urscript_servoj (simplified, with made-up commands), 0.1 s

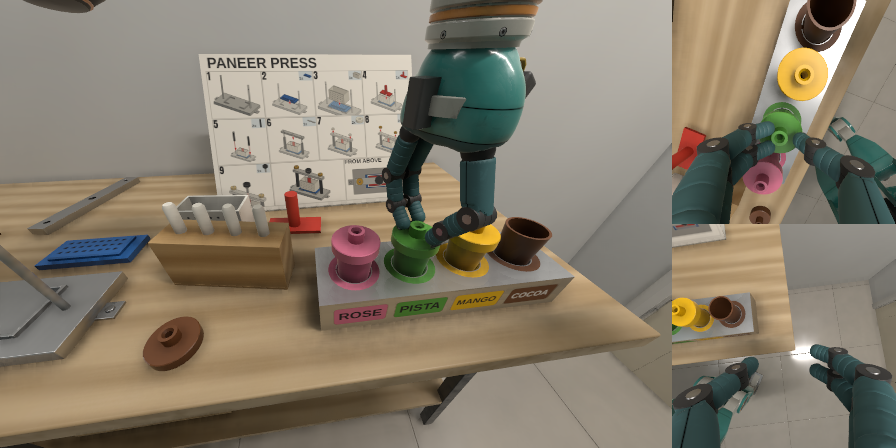R joints 47 69 -27 125 74 -89 123, 431 -251 175, 32 14 -94, 41 -91 0, 56, tips 0 -37 145, 12 36 147, -12 36 146. L joints 81 33 -67 103 -102 93 -50, 403 13 115, 4 -1 -100, -70 -71 -2, 19, tips 0 18 145, 12 -18 146, -12 -17 146. Torso joints 483. Base. Head 21 36. Camera 190 31 255, 76 29 -59, 35 -94 0
right: servoj([0.8195, 1.2120, -0.4737, 2.1816, 1.2876, -1.5589, 2.1493])
right: rq_move(143)
right: set_thumb([0.000, -0.037, 0.145])
right: set_index([0.012, 0.036, 0.147])
right: set_middle([-0.012, 0.036, 0.146])
left: servoj([1.4223, 0.5809, -1.1688, 1.8051, -1.7801, 1.6279, -0.8736])
left: rq_move(217)
left: set_thumb([0.000, 0.018, 0.145])
left: set_index([0.012, -0.018, 0.146])
left: set_middle([-0.012, -0.017, 0.146])
set_torso([0.483])
set_base([0.000, 0.000, 0.0000])
set_head([0.3619, 0.6287])

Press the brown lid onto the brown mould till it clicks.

right: servoj([0.8182, 1.2109, -0.4750, 2.1807, 1.2869, -1.5584, 2.1488])
right: rq_move(141)
right: set_index([0.012, 0.037, 0.147])
right: set_middle([-0.012, 0.035, 0.146])
left: servoj([1.4210, 0.5809, -1.1693, 1.8046, -1.7800, 1.6274, -0.8742])
left: rq_move(207)
left: set_thumb([0.000, 0.020, 0.145])
left: set_index([0.012, -0.019, 0.146])
left: set_middle([-0.012, -0.020, 0.146])
set_base([0.000, 0.000, 0.0001])
set_head([0.3608, 0.6278])
